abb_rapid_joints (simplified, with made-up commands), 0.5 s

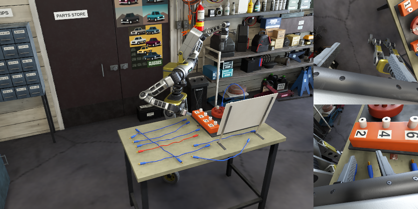R joints -58 26 47 130 108 -78 96, 193 -288 106, 38 75 -54, 90 -44 3, 46. L joints -4 133 34 84 135 -115 19, 325 360 520, 0 0 -100, 0 -100 0, 110. Torso joints 479. Base. Camera 787 -2089 1151, -39 80 -45, 91 42 -4
T_ROB_R: MoveAbsJ [-58.0,26.1,46.9,130.2,107.8,-77.7,95.7], v10, fine, tool0;
T_ROB_R: g_MoveTo 45.5;
T_ROB_L: MoveAbsJ [-3.6,133.4,33.8,83.6,135.2,-115.1,19.4], v10, fine, tool0;
T_ROB_L: g_MoveTo 110.0;
Set_torso [478.7];
Set_base [0.0,0.0,0.0];

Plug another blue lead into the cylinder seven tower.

T_ROB_R: MoveAbsJ [-49.4,20.5,41.6,123.5,99.8,-84.6,92.5], v100, fine, tool0;
T_ROB_L: MoveAbsJ [-3.7,133.5,33.9,83.4,135.3,-115.3,19.3], v10, fine, tool0;
Set_torso [477.6];
Set_base [-0.2,0.0,0.0];
